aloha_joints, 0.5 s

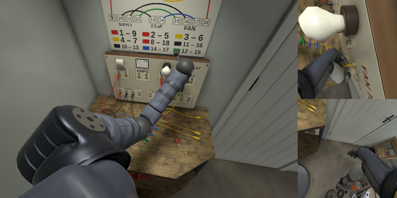R joints -9 4 -6 139 0 -101 1, 361 -193 160, -14 -6 -99, 98 10 -14, 96, tips 15 -12 123, 21 106 124, 4 106 125, -13 107 122, -28 104 102. L joints 34 14 3 91 -2 -102 144, 641 377 244, 81 -8 -59, 46 -54 70, 0, tips 15 -37 106, 18 -58 108, 6 -45 63, -10 -43 56, -22 -42 51. Torso joints 815. Base. Head 49 46. Camera 102 60 728, 46 53 -72, 76 -65 0
[0.589, 0.239, 0.058, 1.593, -0.040, -1.783, 2.505, 0.00, 0.015, -0.037, 0.106, 0.018, -0.058, 0.108, 0.006, -0.045, 0.063, -0.010, -0.043, 0.056, -0.022, -0.042, 0.051, -0.162, 0.067, -0.107, 2.427, 0.001, -1.756, 0.010, 1.00, 0.015, -0.012, 0.123, 0.021, 0.106, 0.124, 0.004, 0.106, 0.125, -0.013, 0.107, 0.122, -0.028, 0.104, 0.102, 0.815, 0.000, 0.000, 0.000, 0.860, 0.799]

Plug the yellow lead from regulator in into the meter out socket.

[0.497, 0.413, -0.098, 1.873, 0.198, -1.994, 2.429, 0.06, 0.016, -0.032, 0.106, 0.017, -0.063, 0.108, 0.006, -0.043, 0.070, -0.010, -0.041, 0.060, -0.021, -0.040, 0.056, -0.157, 0.066, -0.111, 2.420, -0.004, -1.756, 0.011, 1.00, 0.015, -0.012, 0.123, 0.021, 0.106, 0.124, 0.004, 0.106, 0.125, -0.013, 0.107, 0.122, -0.028, 0.104, 0.102, 0.816, 0.000, 0.000, 0.001, 0.857, 0.798]
